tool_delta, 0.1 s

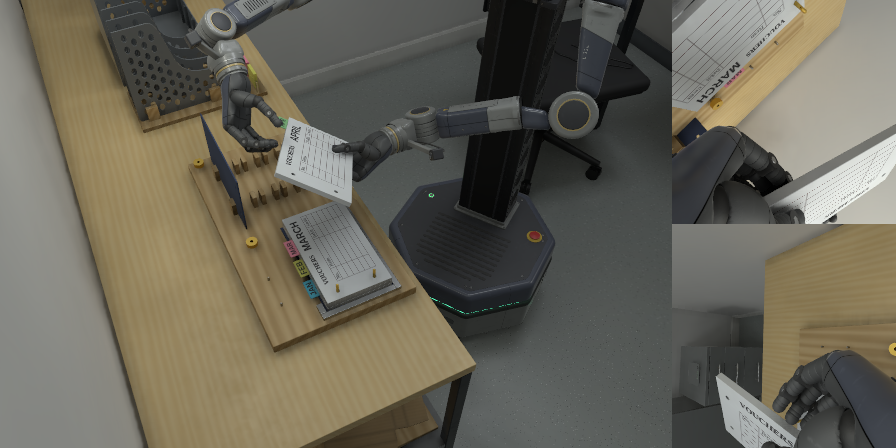R -144 760 889, 81 10 -57, -47 70 -54, 25, tips 15 27 124, 21 68 125, 4 66 126, -12 65 121, -27 67 109. L -33 852 923, -68 -64 -36, 47 -76 45, 4, tips 16 -35 124, 21 -55 125, 4 -53 125, -12 -53 120, -27 -53 109. Base. Camera 1843, -3 75 66, 100 3 0

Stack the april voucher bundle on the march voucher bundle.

R501503470491492495500t500499500i500499501m500500500r500501500l500502500 L509491486509508502496t501483493i499510496m500506497r500500500l500500500 B500500500
